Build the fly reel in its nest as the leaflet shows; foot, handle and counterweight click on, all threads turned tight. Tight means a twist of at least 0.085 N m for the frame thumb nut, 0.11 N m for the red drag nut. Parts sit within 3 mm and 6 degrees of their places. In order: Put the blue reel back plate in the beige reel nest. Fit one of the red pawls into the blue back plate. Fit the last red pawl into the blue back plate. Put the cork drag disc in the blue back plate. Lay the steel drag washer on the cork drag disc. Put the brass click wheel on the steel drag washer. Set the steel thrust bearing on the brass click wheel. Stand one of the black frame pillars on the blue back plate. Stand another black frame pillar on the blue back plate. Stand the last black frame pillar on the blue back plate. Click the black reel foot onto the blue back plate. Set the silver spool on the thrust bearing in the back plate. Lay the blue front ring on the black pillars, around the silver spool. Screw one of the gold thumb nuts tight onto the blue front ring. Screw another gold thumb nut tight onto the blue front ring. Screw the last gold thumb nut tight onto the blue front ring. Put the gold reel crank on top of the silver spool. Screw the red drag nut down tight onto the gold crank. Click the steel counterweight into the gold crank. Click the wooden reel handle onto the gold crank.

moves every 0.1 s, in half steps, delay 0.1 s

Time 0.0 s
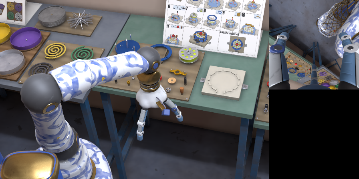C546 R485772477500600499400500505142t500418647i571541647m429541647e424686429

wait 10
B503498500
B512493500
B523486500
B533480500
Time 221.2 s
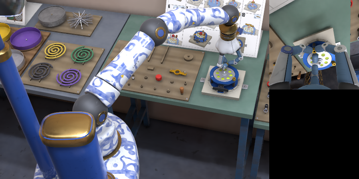C546 R559821583500600500534500406012t500486632i514504633m489509632e490738543

Rt500498500i502502500m497501500
R500494498i501503500m498499501
R500484498t500499501i500503500
R492478501500496500500t500497501i501503500m497500501
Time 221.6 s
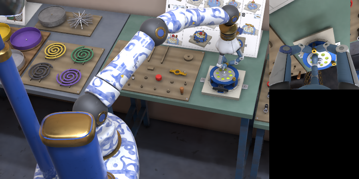C546 R559820582500600500534500406018t500484632i516507633m486510632e490738543

R479480506500492500500
R461490511500484500500i501502500m498500500e469470513
R440498517500474500500e452462520
R422504522500466500500e446454518
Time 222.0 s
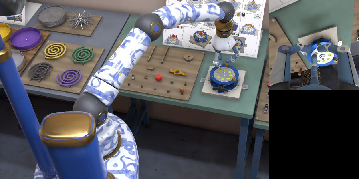C546 R553817584500600500542500409022t500481633i516509633m484510633e486733543

R412506525498462500500
R407508526498460502500
R405508526498460502500
R405508526500460500500
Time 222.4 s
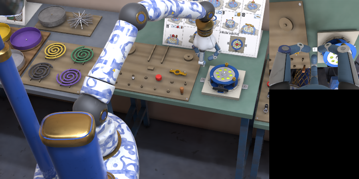C546 R535818589500600500565500424022t500481633i517510633m484510633e475724546

R405508526500460500500
R407510526500460502500
R407510526498458502500
R405508526498458500500
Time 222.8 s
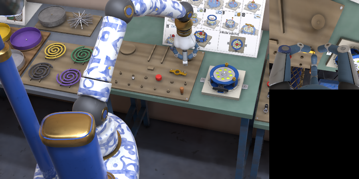C546 R516820594500600500584500446022t500481633i517510633m484510633e464717547

R406508524500460500500
R407508526500462500500
R407510526500460502500
R407510526500460502500
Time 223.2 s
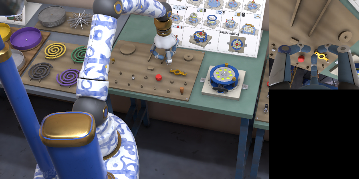C546 R496822599501600500596499473022t500481633i517510633m484510633e455712547

R406510524500460500500
R407508526500460500500
R405508526498460500500
R407508526500460500500
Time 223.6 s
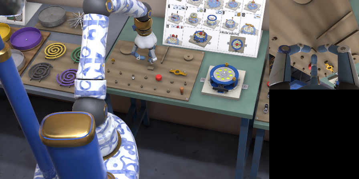C546 R477824605500600500600500502022t500481633i517510633m484510633e447711547

R405510526500460500500
R405510526500460502500
R407508526500460500500
R412508525500462500500
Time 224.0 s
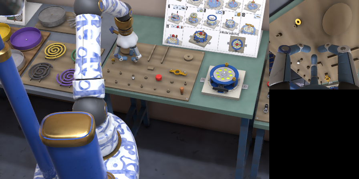C546 R459826609500600500596500527022t500481633i517510633m484510633e439711549

R418508521500464500500
R436506517500472502500
R459504511500482502500
R477502506500490500500
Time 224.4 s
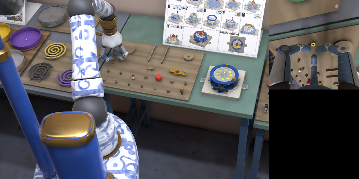C546 R442828614500600500586500552022t500481633i517510633m484510633e433713550

hold
hold
hold
hold
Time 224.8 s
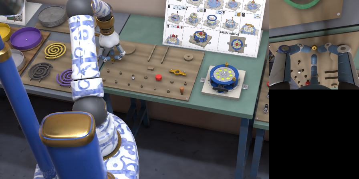C546 R440828614500600500584500554022t500481633i517510633m484510633e432714551

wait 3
R500504500
R500508500
R500516500
R500520500t500503500i497498500m502498500
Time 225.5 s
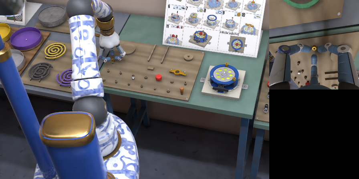C546 R440829614500600500584500554022t500481633i517510633m484510633e432714551

R500518500t500506500i495497500m504497500
R500510502
Rt500505500i495497500m505498500
R500502500t500504500i495497500m505498500
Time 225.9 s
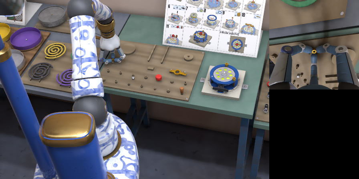C546 R440832615500600500584500554014t500486633i513508633m486507633e432716553

Rt500502500i495497500m505498500
Rt500501499i498498498m502499498
Rt500503497i495497495m504497496
Rt500505496i492496493m507496494
hold
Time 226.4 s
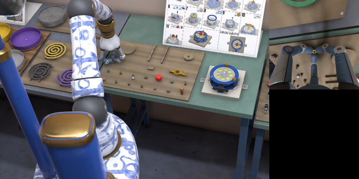C546 R440832615500600500584500554009t500488633i511506633m489506633e432716553

Rt500504497i493496495
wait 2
R500492500m506497496
R502482498
R513464493500490500500
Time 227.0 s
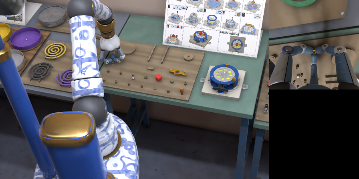C546 R440832615500600500584500554008t500488632i510506632m489506632e432716553

R527448486500476500500
R554442474500454500500
R581448463500434500500
R606462453500414500500
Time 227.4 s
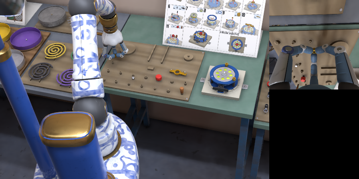C546 R445823612500600500574500568008t500488632i510506632m489506632e436710547

R617478448498404498500
R621492444498400498500
R621498444498398498500
R625500442498396498500
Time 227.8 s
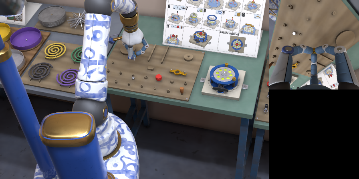C546 R469817602500600501517499599008t500488632i510506632m489506632e452704539

R623500444498398498500
R621500444498400498500
R621500444498398498500
R621500444498398498500
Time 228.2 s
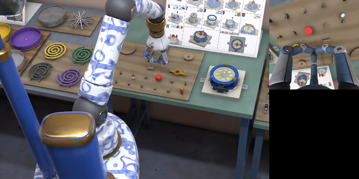C546 R491817591499600501454499589008t500488632i510506632m489506632e469704530

R621500444498398498500
R621500444498398498500
R619500444498400498500
R611500449498408498500
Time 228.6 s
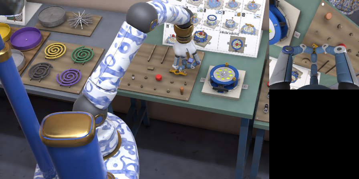C546 R520817579499600500403499526008t500488632i510506632m489506632e485708521

R596498454500418498500
R569500468500440498500
R542500479500464498500
R519500492500484498500
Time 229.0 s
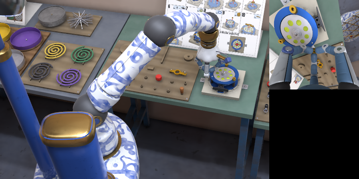C546 R540817569499600500405499469008t500488632i510506632m489506632e496714513

R506498497500494500500
hold
R500500502
hold
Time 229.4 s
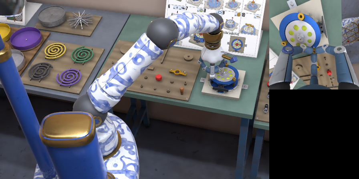C546 R542817568499600500408500461008t500488632i510506632m489506632e497715512

Ri494495495
hold
hold
R500502500
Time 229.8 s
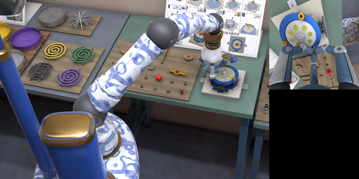C546 R542817568500600500408500461008t500488632i511506632m489506632e497715512

R500504500
R500506500
R500508500
R500508500
